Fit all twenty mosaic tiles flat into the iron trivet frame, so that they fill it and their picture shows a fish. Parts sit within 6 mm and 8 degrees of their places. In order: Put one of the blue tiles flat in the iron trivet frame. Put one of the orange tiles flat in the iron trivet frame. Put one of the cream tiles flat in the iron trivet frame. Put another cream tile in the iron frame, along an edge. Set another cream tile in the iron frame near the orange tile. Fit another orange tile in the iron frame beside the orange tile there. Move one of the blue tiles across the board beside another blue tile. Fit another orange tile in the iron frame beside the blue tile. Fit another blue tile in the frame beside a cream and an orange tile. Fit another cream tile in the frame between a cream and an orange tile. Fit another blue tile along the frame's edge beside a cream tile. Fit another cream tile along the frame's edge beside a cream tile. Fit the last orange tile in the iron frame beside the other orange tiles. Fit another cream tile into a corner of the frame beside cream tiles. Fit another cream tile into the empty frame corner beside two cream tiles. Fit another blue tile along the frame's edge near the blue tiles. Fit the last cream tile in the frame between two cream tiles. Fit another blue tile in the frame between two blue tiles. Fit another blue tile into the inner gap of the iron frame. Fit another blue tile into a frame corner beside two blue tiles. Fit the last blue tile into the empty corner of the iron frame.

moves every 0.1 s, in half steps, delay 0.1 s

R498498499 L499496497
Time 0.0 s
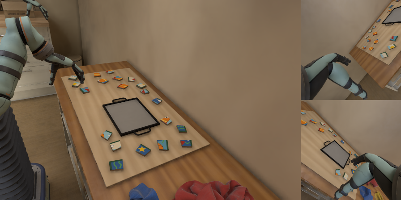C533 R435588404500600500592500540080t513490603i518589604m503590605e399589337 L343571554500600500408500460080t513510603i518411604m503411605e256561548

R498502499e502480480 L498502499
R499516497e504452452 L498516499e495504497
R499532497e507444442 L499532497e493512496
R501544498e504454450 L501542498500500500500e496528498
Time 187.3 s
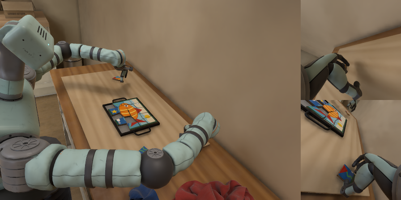C533 R555650402500600500494500600026t513512591i513566591m505536562e511597323 L475640516501600500490500401034t513493592i513429593m506464562e396595500

L474496547500440500500
L474498547500438500500
L474510547502438501500
L474520547502440501500
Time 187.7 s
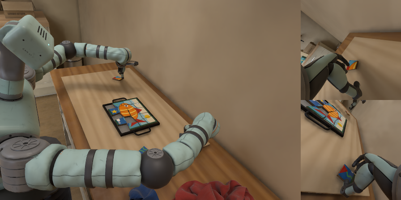C533 R555650402500600500494500600026t513512591i513566591m505536562e511597323 L469641528500600500536499407034t513493592i513429593m506464562e402594498

L475526546500442500500
L477524542500446500500
L481522531502460501500
L486516517503476499500
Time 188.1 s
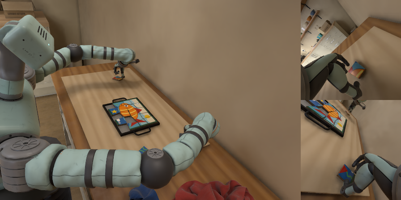C533 R555650402500600500494500600026t513512591i513566591m505536562e511597323 L464646538500600499573499432034t513493592i513429593m506464562e411597494

L493508505503488499500
L496500498
hold
hold
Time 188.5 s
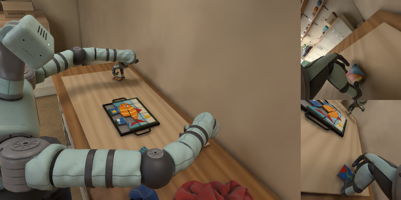C533 R555650402500600500494500600026t513512591i513566591m505536562e511597323 L463649541500600500581500441034t513493592i513429593m506464562e415599493

hold
hold
hold
L497496494
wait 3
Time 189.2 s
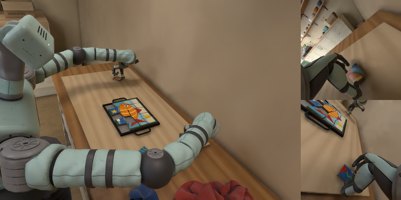C533 R555650402500600500494500600026t513512591i513566591m505536562e511597323 L463649541500600501581500441034t513493592i513429593m506464562e414599493

R496506498
R497514496
R499514497
R498508499t500503500i500497500
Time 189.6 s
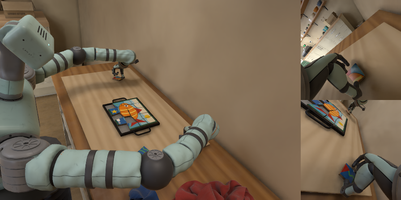C533 R555652402500600500494500600026t513512591i513566591m505536562e511598323 L463649541500600501581500441034t513493592i513429593m506464562e414599493

Rt501505500i501495500
R496498498 L496496498
Ri501495500
Rt500498500i500499500
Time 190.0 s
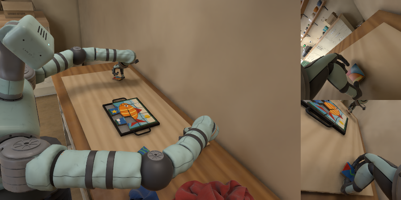C533 R555653402500600500494500600021t514516591i514562591m505536562e511599323 L463649541500600501581500441034t513493592i513429593m506464562e414599493

Rt500501499i500497499m500500499
Rt500504499i500495499m500500497
Rt500506499
Rt500506499i501493499m500500497
R498494499t500507498i501493498m500500497
R498492499
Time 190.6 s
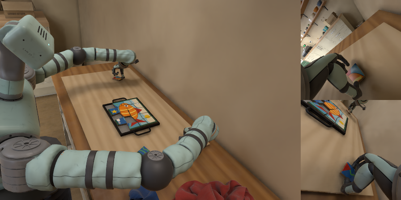C533 R555653402500600500494500600020t513516591i514561591m505536559e511599323 L463649541500600501581500441034t513493592i513429593m506464562e414599493

R496490498m500500497
R496488498
R496482498
R496476498m500500498
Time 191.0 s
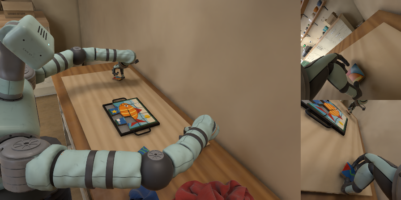C533 R555652402500600500494500600020t513516591i514561592m505537556e511598323 L463649541500600501581500441034t513493592i513429593m506464562e414599493

R496472500500508500500
R495472502500520500500
R494474503500536500500m500501499
R491480504500548500500
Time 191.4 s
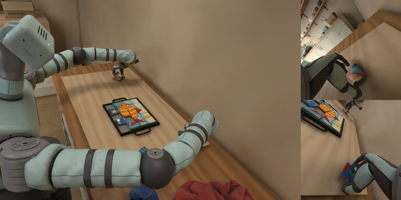C533 R554647402500600500502500600020t513516591i514561592m505537554e511595322 L463649541500600501581500441034t513493592i513429593m506464562e414599493

R487486507500554500500e493454496
R489492508500558500500e491448509
R489496508500560500500e488446518
R489496508501560498500
